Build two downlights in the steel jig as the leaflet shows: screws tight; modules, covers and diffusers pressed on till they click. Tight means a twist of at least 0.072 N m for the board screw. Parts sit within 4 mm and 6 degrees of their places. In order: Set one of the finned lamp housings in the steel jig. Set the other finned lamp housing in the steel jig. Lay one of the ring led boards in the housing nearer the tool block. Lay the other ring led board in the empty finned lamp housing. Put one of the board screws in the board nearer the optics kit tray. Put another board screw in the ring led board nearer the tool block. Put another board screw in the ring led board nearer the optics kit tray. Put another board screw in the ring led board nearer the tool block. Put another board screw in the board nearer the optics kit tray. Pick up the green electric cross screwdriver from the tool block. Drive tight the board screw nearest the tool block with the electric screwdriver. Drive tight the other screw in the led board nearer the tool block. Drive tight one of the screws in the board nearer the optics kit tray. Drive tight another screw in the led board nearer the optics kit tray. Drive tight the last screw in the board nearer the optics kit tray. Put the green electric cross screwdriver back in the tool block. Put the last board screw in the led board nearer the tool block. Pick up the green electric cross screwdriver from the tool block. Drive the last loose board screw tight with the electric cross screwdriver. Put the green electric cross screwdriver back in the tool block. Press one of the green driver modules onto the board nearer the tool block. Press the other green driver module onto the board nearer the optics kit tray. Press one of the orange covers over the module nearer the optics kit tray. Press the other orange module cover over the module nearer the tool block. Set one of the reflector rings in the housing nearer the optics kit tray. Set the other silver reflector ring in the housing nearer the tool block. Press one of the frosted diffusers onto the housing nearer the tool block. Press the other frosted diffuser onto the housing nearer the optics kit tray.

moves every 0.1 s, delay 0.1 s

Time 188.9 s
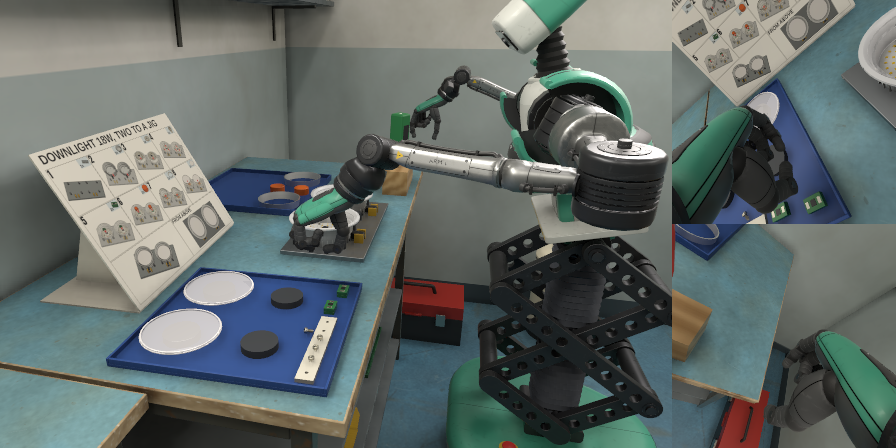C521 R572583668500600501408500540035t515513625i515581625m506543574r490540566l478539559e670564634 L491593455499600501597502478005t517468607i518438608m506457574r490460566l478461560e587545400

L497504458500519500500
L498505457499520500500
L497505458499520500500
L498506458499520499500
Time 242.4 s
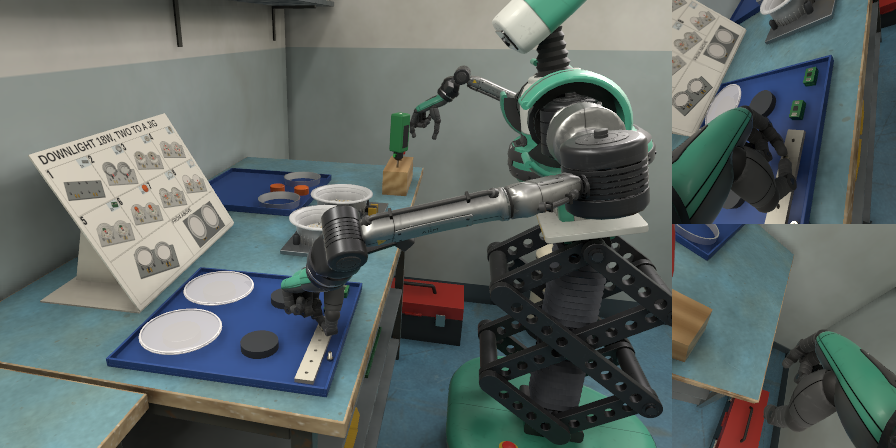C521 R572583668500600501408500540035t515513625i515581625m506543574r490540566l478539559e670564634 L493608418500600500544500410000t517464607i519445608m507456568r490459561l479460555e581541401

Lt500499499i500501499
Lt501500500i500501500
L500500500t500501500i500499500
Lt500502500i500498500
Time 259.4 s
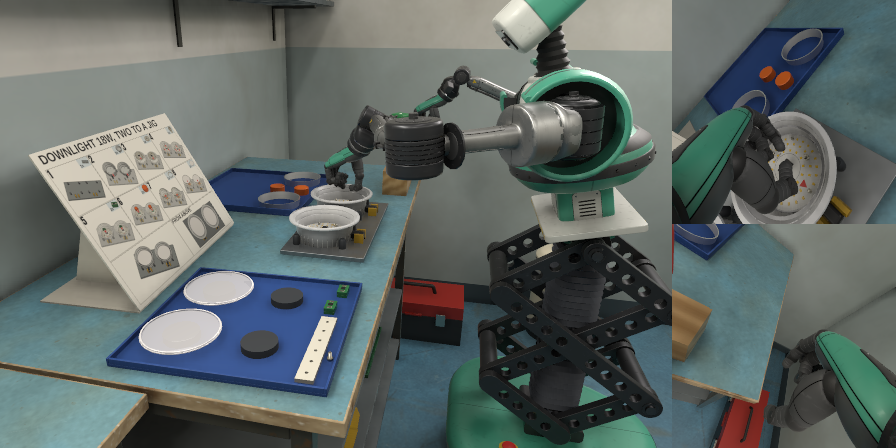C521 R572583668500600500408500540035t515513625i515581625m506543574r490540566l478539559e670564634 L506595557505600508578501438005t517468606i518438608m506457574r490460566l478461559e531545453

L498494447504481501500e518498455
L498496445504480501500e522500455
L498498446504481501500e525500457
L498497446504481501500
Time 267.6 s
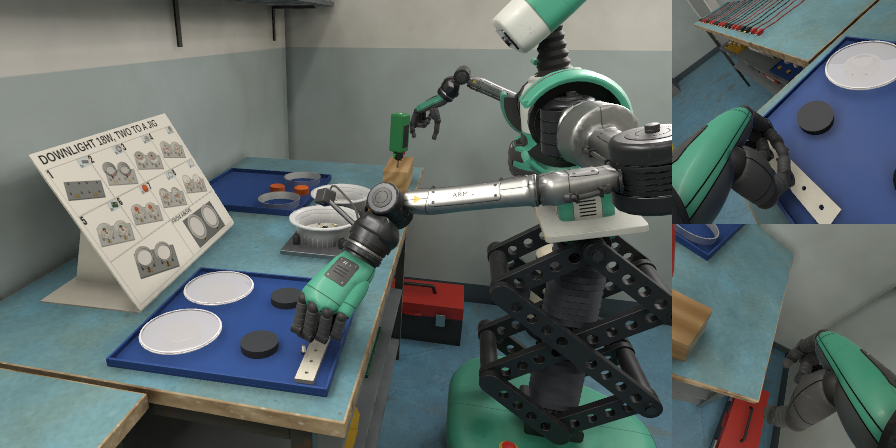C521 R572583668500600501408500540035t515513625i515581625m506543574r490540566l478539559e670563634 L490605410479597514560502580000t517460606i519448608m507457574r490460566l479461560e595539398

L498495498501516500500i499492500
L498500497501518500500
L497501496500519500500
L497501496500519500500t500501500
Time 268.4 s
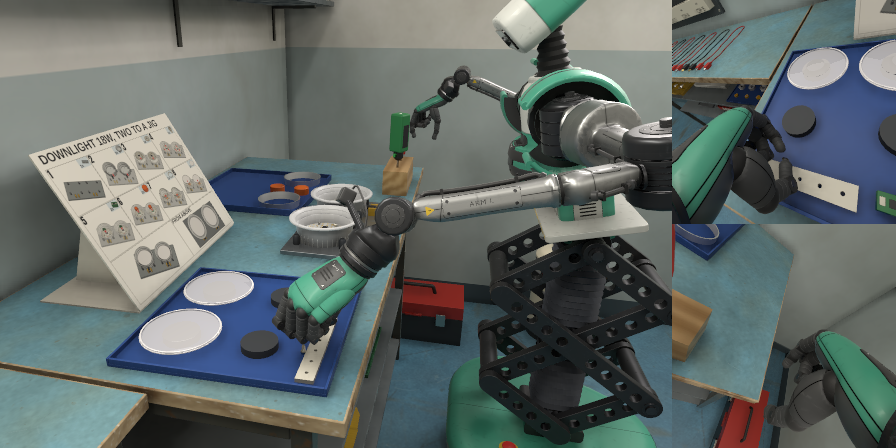C521 R572583668500600501408500540035t515513625i515581625m506543574r490540566l478539559e670563634 L488603408488597522589501546003t517467606i518440608m506457574r490460566l479461560e598537398

L498501498501520500500
L497501498501519500500
L497500498500519500500
L497501497500520500500
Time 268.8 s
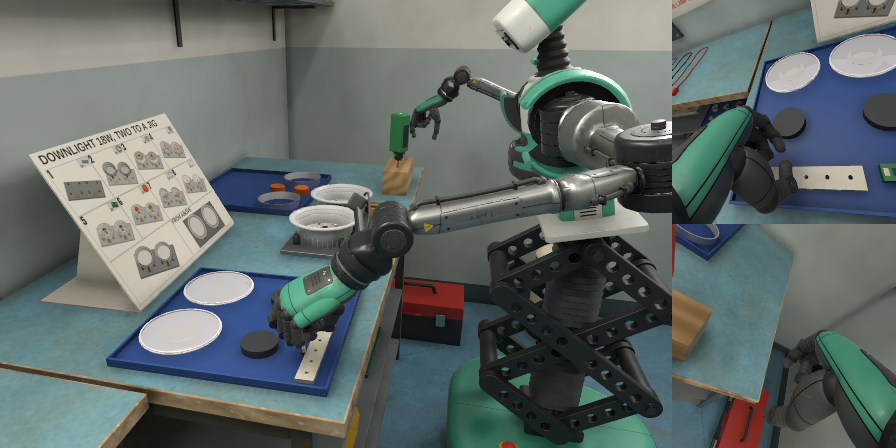C521 R572583668500600501408500540035t515513625i515581625m506543574r490540566l478539559e670563634 L487603407495597525598500519004t517467606i518440608m506457574r490460566l479461560e596538398

L497501498501520500500
L497501498501520500500
L497501498500520500500
L497500498500519500500
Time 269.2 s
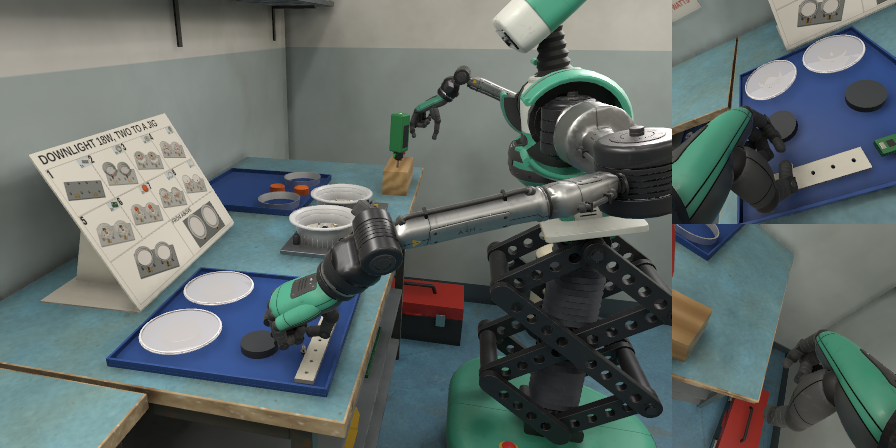C521 R572583668500600501408500540035t515513625i515581625m506543574r490540566l478539559e670563634 L486604406502596526600500491004t517467606i518440608m506457574r490460566l479461560e589540399

L497501498500519500500
L497501498500519500500
L497501498501520500500
L497501498501520499500
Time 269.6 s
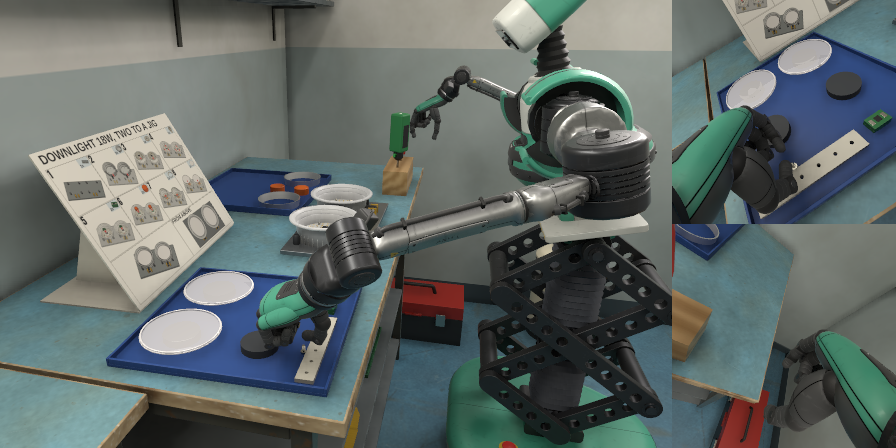C521 R572583668500600501408500540035t515513625i515581625m506543574r490540566l478539559e670563634 L485604405509596525593500464004t517467606i518440608m506457574r490460566l479461560e580542401

L497501498500519499500
L497501498500518500500
L497501497500518500500
L498500498500516500500
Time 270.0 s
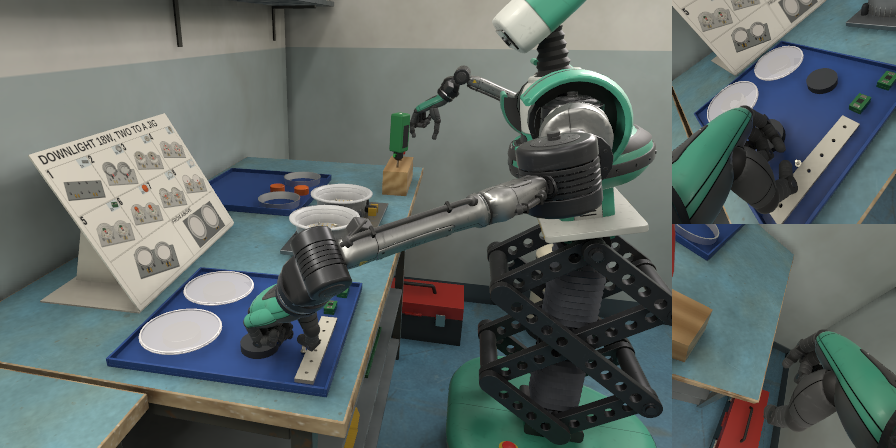C521 R572583668500600501408500540035t515513625i515581625m506543574r490540566l478539559e670563634 L484605404517596522579500439004t517467606i518440608m506457574r490460566l479461560e568543406

L498500500500512500500
L499500500500507499500
L500500500500503499500
hold
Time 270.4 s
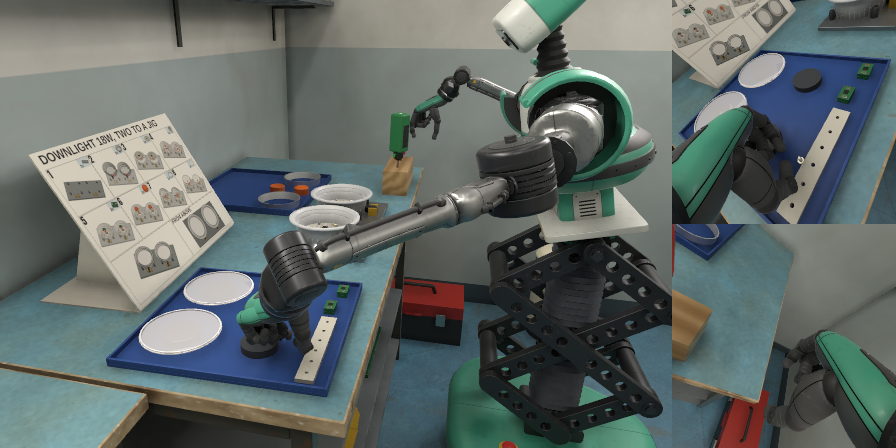C521 R572583668500600501408500540035t515513625i515581625m506543574r490540566l478539559e670563634 L483605404521596518565500424004t517467606i518440608m506457574r490460566l479461560e558545412

hold
L504502503e508495494
L508504507e515494488
L508507506500500500500e513497491
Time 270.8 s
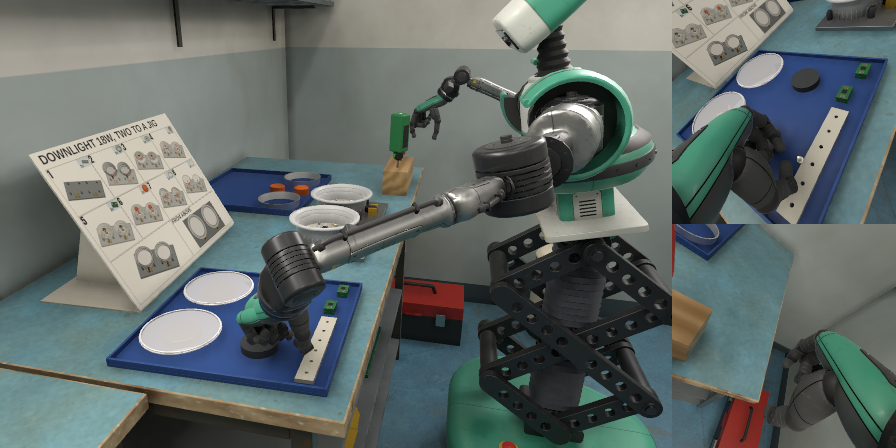C521 R572583668500600501408500540035t515513625i515581625m506543574r490540566l478539559e670564634 L484605404521596518564500423004t517467606i518440608m506457574r490460566l479461560e559545412

L505508503
L501508501
L500506500
hold
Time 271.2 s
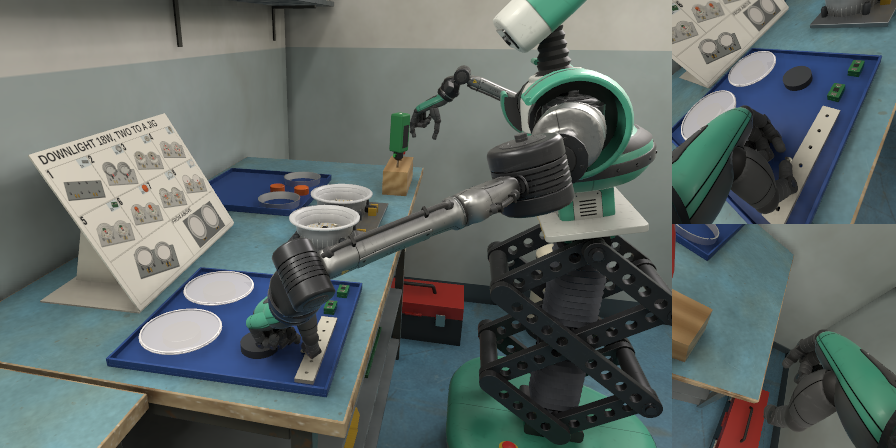C521 R572583668500600501408500540035t515513625i515581625m506543574r490540566l478539559e670563634 L486608406521596518564500423004t517467606i518440608m506457574r490460566l479461560e562544410

L500500500
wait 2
Lt500495500i500505500
hold
Li501505500
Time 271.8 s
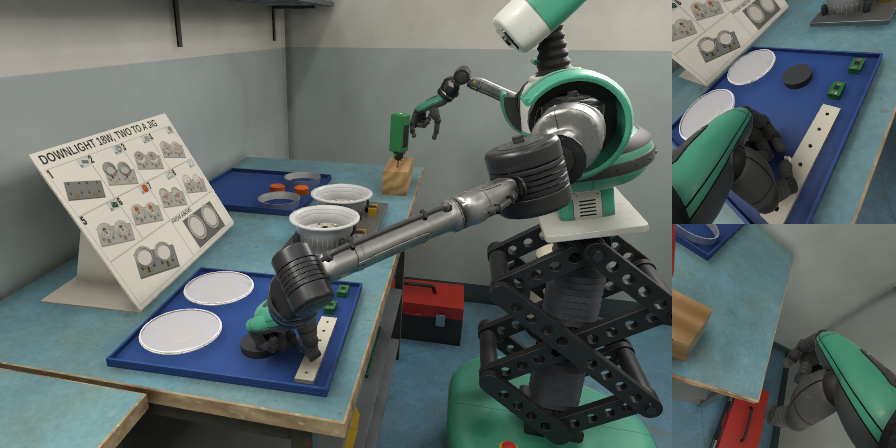C521 R572583668500600501408500540035t515513625i515581625m506543574r490540566l478539559e670563634 L486609406521596518564500423003t517466606i518440608m506457574r490460566l479461560e562545410

Li501505500
Lt500499500i501505500
Lt500499500
Lt500502499i500501499
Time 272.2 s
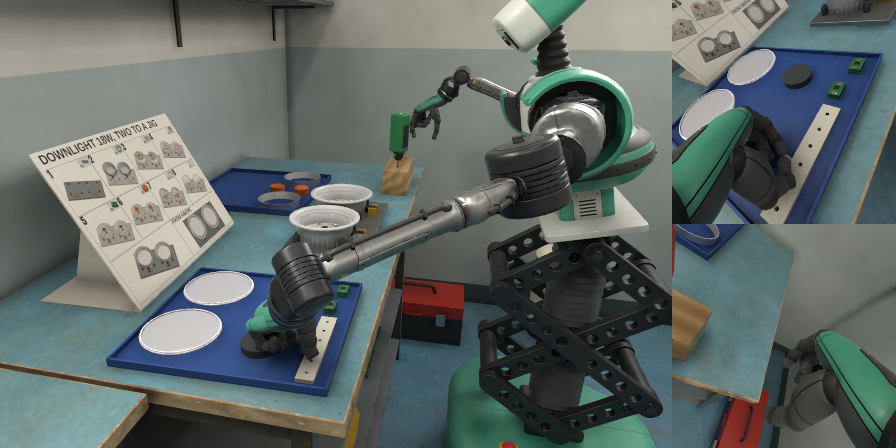C521 R572583668500600501408500540035t515513625i515581625m506543574r490540566l478539559e670563634 L486609406521596518564500423000t517462606i519446608m506457574r490460566l479461560e562545410

Lt500500498i500501498m500500498r500500498l500500498
Lm500500497r500500497
Lt500497500i500503499l501500497
Lm500500497r500500497
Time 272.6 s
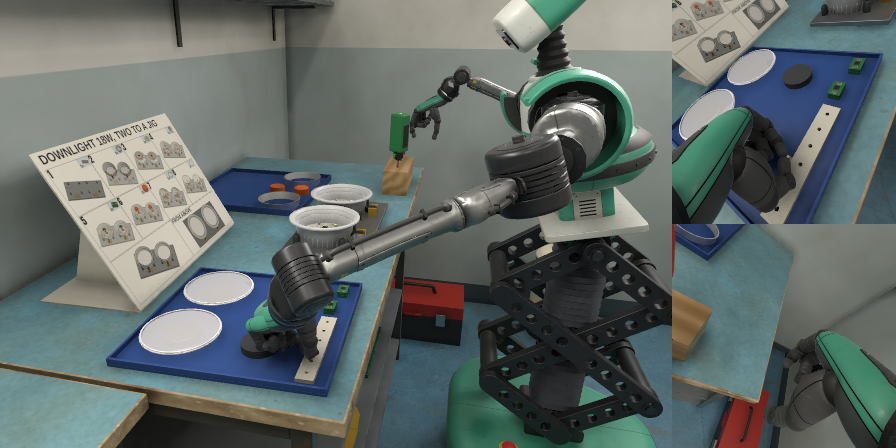C521 R572583668500600501408500540035t515513625i515581625m506543574r490540566l478539559e670563634 L486609406521596518564500423000t517462605i519448607m507456573r490460564l478461558e562545410

Lm500500497l501499498
Lt501498499r499499498l500499498
Lm500500498
L501499500
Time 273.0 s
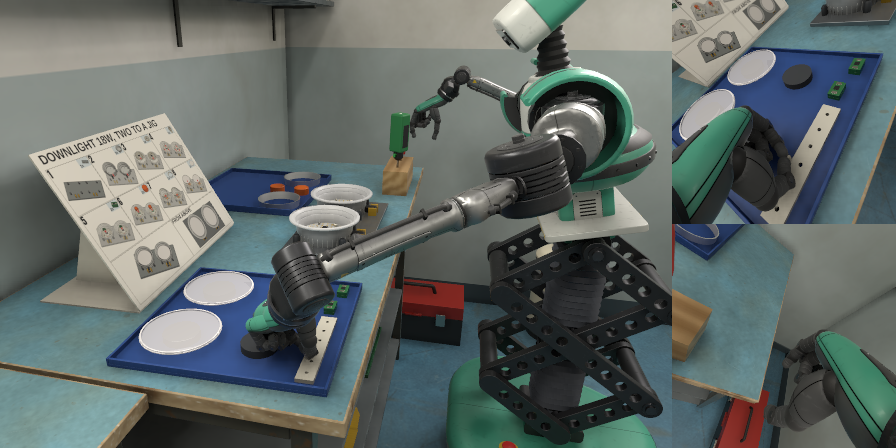C521 R572583668500600501408500540035t515513625i515581625m506543574r490540566l478539559e670563634 L486609406521596518564500423000t517462607i519449608m507456569r490459562l479460556e562545410

L501497500
L500496500
L500495500
L500495500
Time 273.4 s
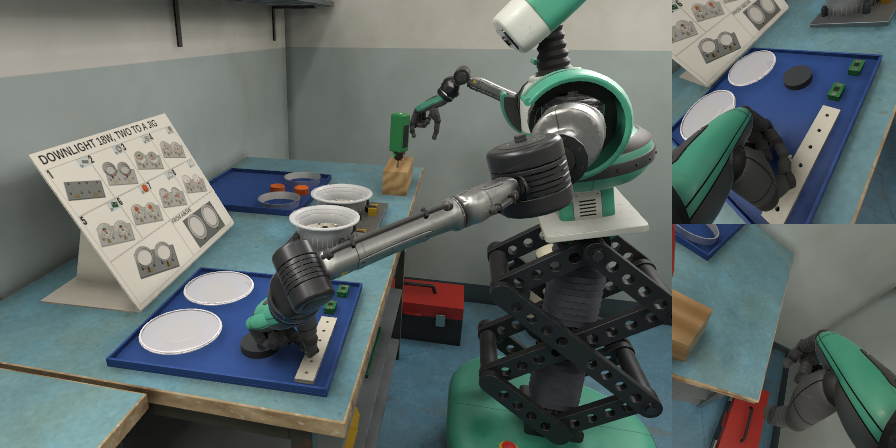C521 R572583668500600501408500540035t515513625i515581625m506543574r490540566l478539559e670563634 L486608406521596518564500423000t518462606i519449608m507456568r490459561l479460555e562544410

L500496500
hold
hold
hold
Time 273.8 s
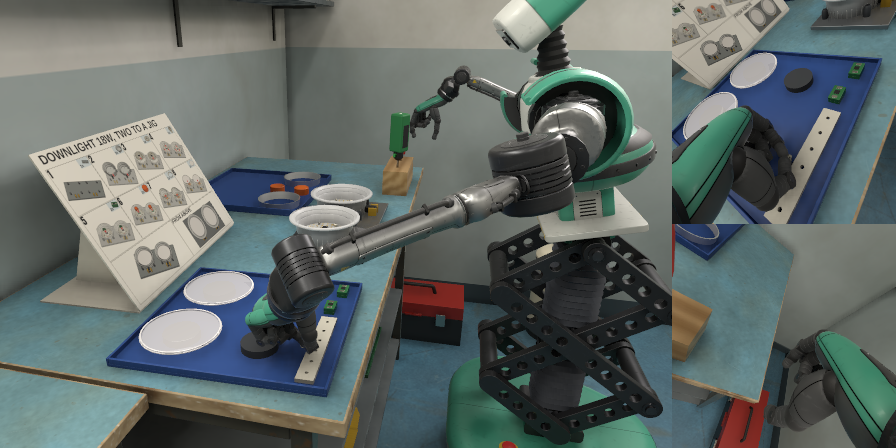C521 R572583668500600501408500540035t515513625i515581625m506543574r490540566l478539559e670563634 L486607406521596518564500423000t518462606i519449608m507456568r490459561l479460555e562544409

L500499502498501502500
L500499504496501505500
L499498506494501508500
L499497507492502511500
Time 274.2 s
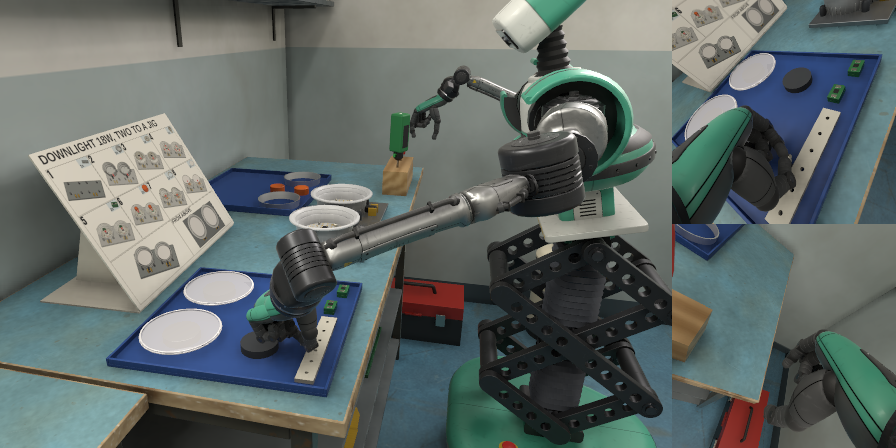C521 R572583668500600501408500540035t515513625i515581625m506543574r490540566l478539559e670563634 L485607407517598514563500423000t518462606i519449608m507456568r490459561l479460555e565543408

L498496510491502513500
L497496511490502514500
L498497511489503514500
L498497511489503515500
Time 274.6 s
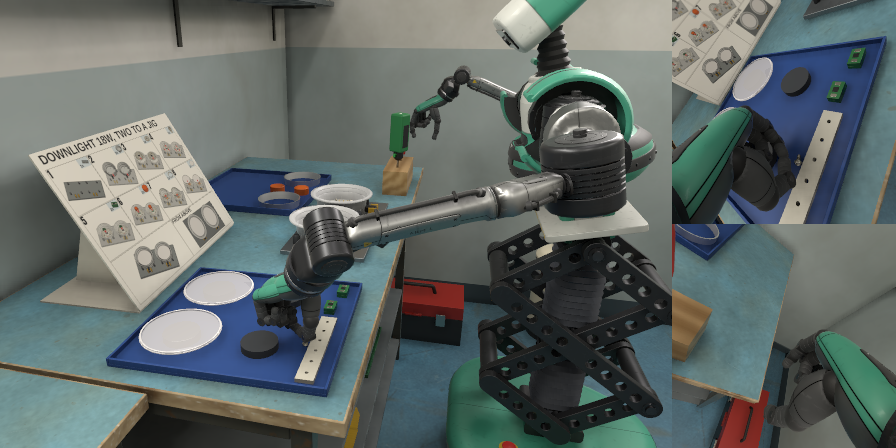C521 R572583668500600501408500540035t515513625i515581625m506543574r490540566l478539559e670563634 L484606410499600499561500421000t518462606i519450607m507456568r490459561l479460555e576542403

L498498511489503515500
L499499510490504515500
L499500509491504515500
L499500508491504516500
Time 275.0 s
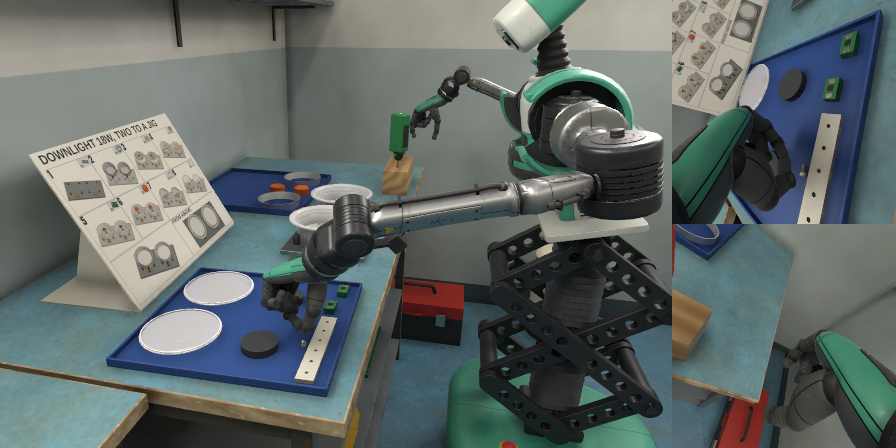C521 R572583668500600501408500540035t515513625i515581625m506543574r490540566l478539559e670563634 L482605414480597486558500418000t518462606i519450607m507456568r490459561l479460555e585541400

L499501508491504516500e518502496
L499501508491504515500e516504497
L499501508491504515500
L499501508491504515500
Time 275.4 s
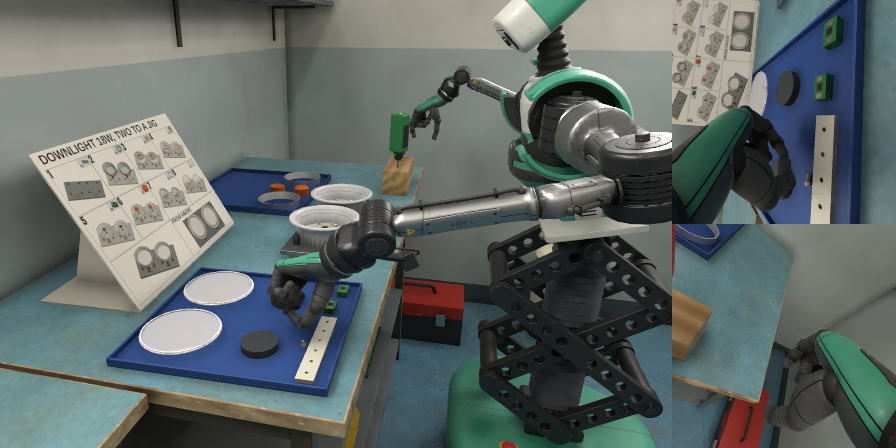C521 R572583668500600501408500540035t515513625i515581625m506543574r490540566l478539559e670563634 L481605417456586474552501415000t518462606i519450607m507456568r490459561l479460555e592542398

L500501507492504513500
L500501506493503512500
L499502505494503511500
L500504503495503509500
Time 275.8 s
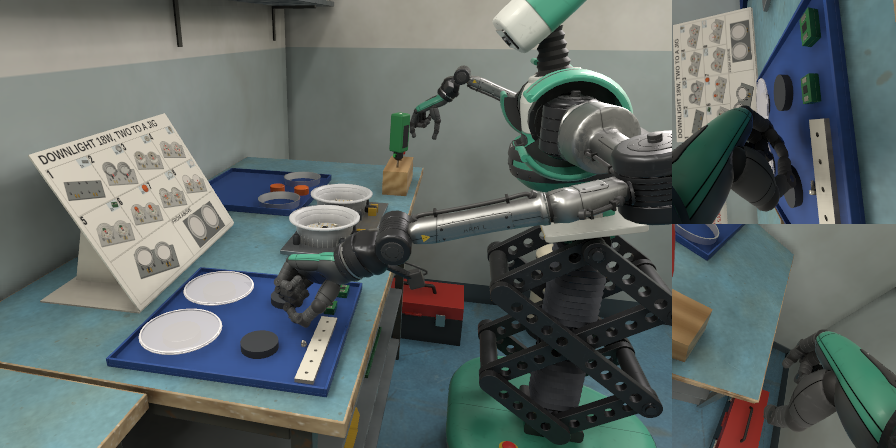C521 R572583668500600501408500540035t515513625i515581625m506543574r490540566l478539559e670563634 L480605420439572467548501412000t518462606i519450607m507456568r490459561l479460555e597542398

L501505501496503507500
L501504500497502506500
L501503500497501505500
L500502500498501504500
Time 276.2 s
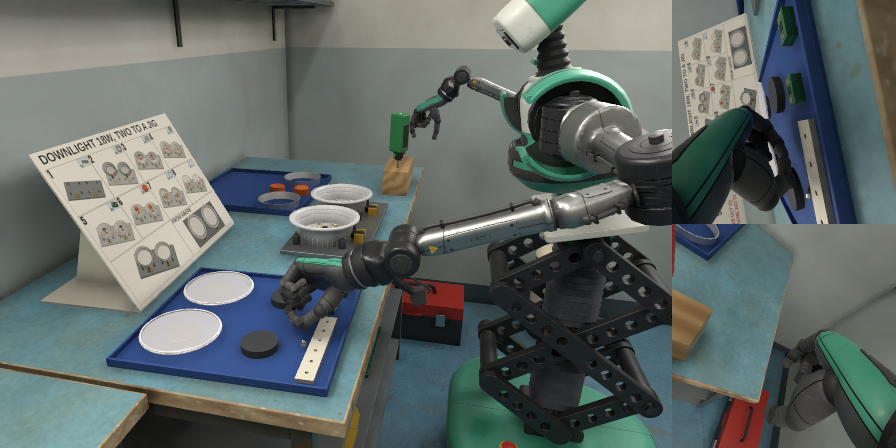C521 R572583668500600501408500540035t515513625i515581625m506543574r490540566l478539559e670563634 L480606420431564466545500411000t518462606i519450607m507456568r490459561l479460555e598541398

L500501500
hold
hold
hold
L500492500501499499500t500499500i500500499
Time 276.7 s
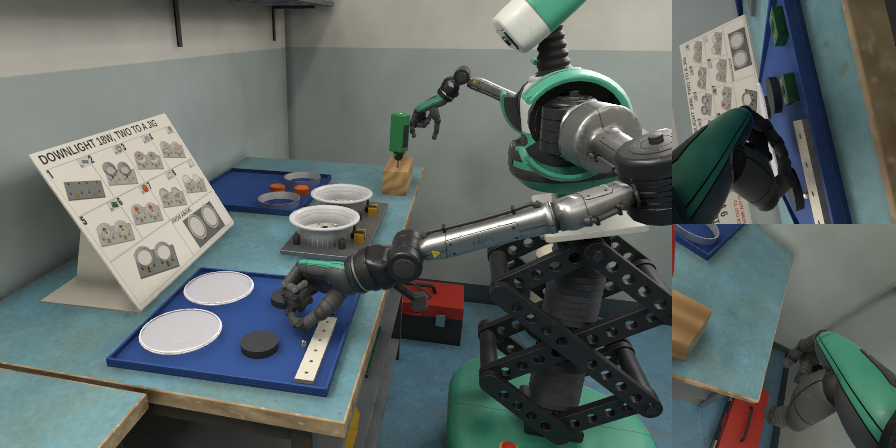C521 R572583668500600501408500540035t515513625i515581625m506543574r490540566l478539559e670563634 L480607420429561465544500410000t518462606i519450607m507456568r490459561l479460555e598541398

L500486499502497498500t500504501i499494500m500500502r500500502l500500502
L500488497505493496500t499509501i498487501
L501494496508489495500t499511501i498485501l500500503
L501498494511486494500m500500502r500500502
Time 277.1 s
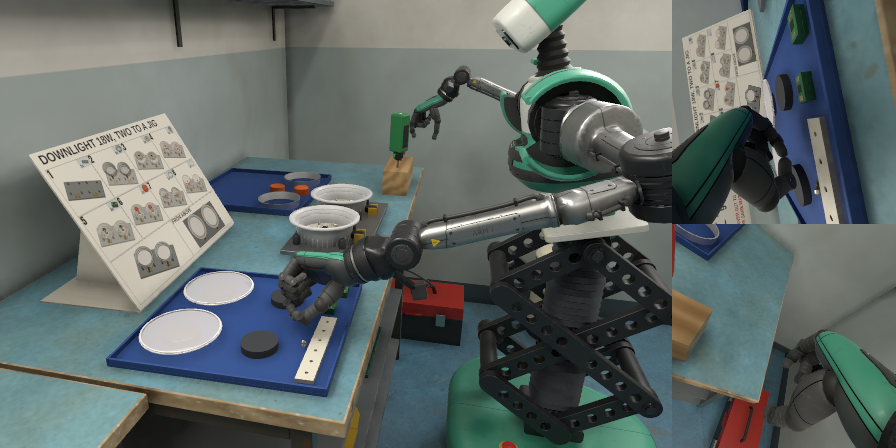C521 R572583668500600501408500540035t515513625i515581625m506543574r490540566l478539559e670563634 L480603419431563465547501412000t518463606i519447607m507456569r490459562l478460556e599541398

L500498493511485493500t500504500r500500502
L500499493511485492500m499500504r500500502
L501499494512486492500l500501501
L501499493512486493500r500501501
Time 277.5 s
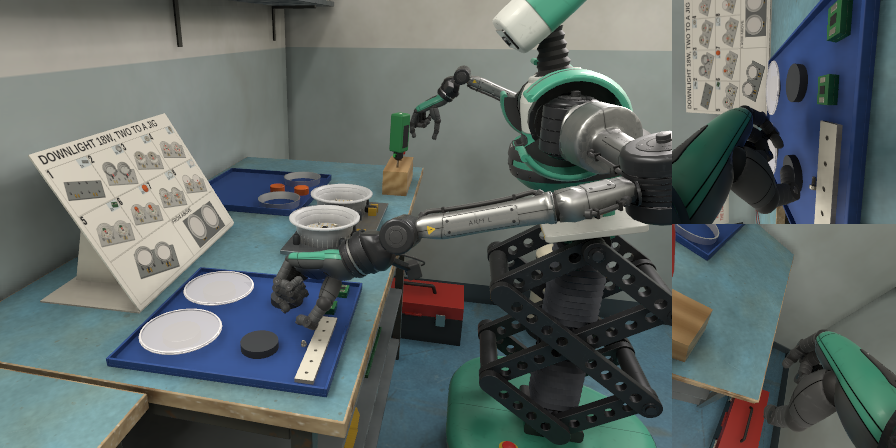C521 R572583668500600501408500540035t515513625i515581625m506543574r490540566l478539559e670563634 L480603417445575463563508423013t517473607i517434608m507457571r490459564l478460558e599542398

L500498493511485493500m500500501r500501501
L500498493511485493500
L501499493511486493500l501500500
L501499493511486492500
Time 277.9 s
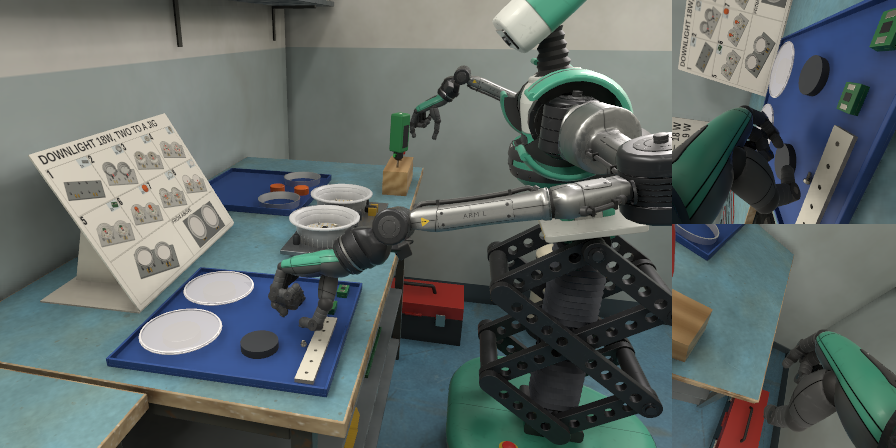C521 R572583668500600501408500540035t515513625i515581625m506543574r490540566l478539559e670563634 L481603414461586467579513440013t517473607i517433608m506457574r490460566l478461559e597542398

L501499493511485492500
L500499492511485493500
L501500492511486493500e495504500
L501499492512486493500
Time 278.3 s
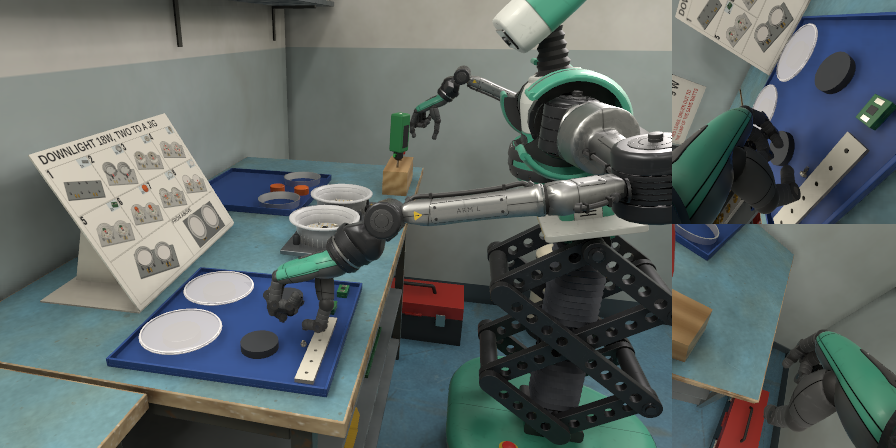C521 R572583668500600501408500540035t515513625i515581625m506543574r490540566l478539559e670563634 L482603411479595477592511463013t517473607i517433608m506457574r490460566l479461559e595542398

L501499492511485492500
L501500492511486492500
L501500493510487493500
L500501494508489495500
